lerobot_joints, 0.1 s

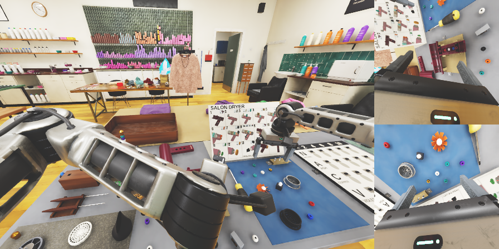R joints 93 58 -98 75 -87 85 -147, 505 -397 113, 0 0 -100, 27 96 0, 110. L joints 95 5 -93 127 -133 88 5, 339 -98 188, 61 -35 -71, -61 36 -71, 110. Torso joints 385. Base. Head -5 28. Camera 131 -8 484, 88 -8 -47, -9 -100 0
{"right_j1.pos": 93.3, "right_j2.pos": 57.8, "right_j3.pos": -98.0, "right_j4.pos": 75.5, "right_j5.pos": -87.0, "right_j6.pos": 85.4, "right_j7.pos": -147.2, "right_grip.pos": 100, "left_j1.pos": 94.6, "left_j2.pos": 5.1, "left_j3.pos": -92.9, "left_j4.pos": 127.4, "left_j5.pos": -132.8, "left_j6.pos": 88.2, "left_j7.pos": 4.7, "left_grip.pos": 100, "t1.pos": 384.6, "forward.pos": 0.0, "left.pos": 0.0, "turn_left.pos": 0.0, "pan.pos": -4.9, "tilt.pos": 28.1}

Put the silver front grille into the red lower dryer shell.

{"right_j1.pos": 93.4, "right_j2.pos": 57.9, "right_j3.pos": -98.1, "right_j4.pos": 75.6, "right_j5.pos": -87.0, "right_j6.pos": 85.5, "right_j7.pos": -147.1, "right_grip.pos": 100, "left_j1.pos": 94.6, "left_j2.pos": 5.1, "left_j3.pos": -92.9, "left_j4.pos": 127.5, "left_j5.pos": -132.8, "left_j6.pos": 88.3, "left_j7.pos": 4.8, "left_grip.pos": 100, "t1.pos": 384.6, "forward.pos": 14.4, "left.pos": -0.5, "turn_left.pos": -4.7, "pan.pos": -4.9, "tilt.pos": 28.1}
